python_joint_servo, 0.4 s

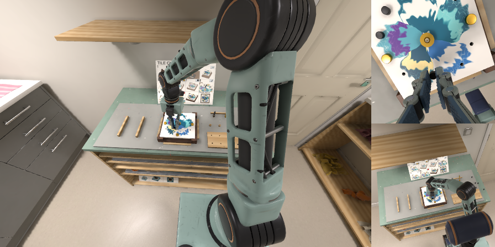R joints -14 25 19 107 -11 50 48, 431 227 961, -1 -1 -100, -16 -99 1, 11. Torso joints 359. Base. Camera -3 140 1491, 65 4 -76, 6 -100 0
arm.servo_j([-0.243, 0.444, 0.337, 1.869, -0.189, 0.873, 0.833])
arm.gripper.move(0.011)
torso.move(0.359)
base.move(0.000, 0.000, 0.000)

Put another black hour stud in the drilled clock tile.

arm.servo_j([-0.345, 0.547, 0.339, 1.723, -0.227, 0.916, 0.938])
arm.gripper.move(0.006)
